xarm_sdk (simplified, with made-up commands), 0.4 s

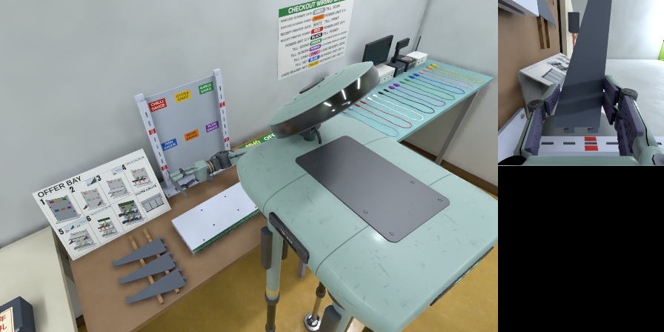R 680 247 122, -8 100 1, -1 -1 100, 61. Base. Camera -252 402 983, 65 -37 -66, -52 -85 -5
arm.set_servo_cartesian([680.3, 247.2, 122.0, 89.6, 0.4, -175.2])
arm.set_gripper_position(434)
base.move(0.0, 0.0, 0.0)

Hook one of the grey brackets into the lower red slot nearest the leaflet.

arm.set_servo_cartesian([690.9, 248.1, 120.6, 90.2, -0.2, -175.9])
arm.set_gripper_position(358)
base.move(-0.1, 0.0, 0.0)
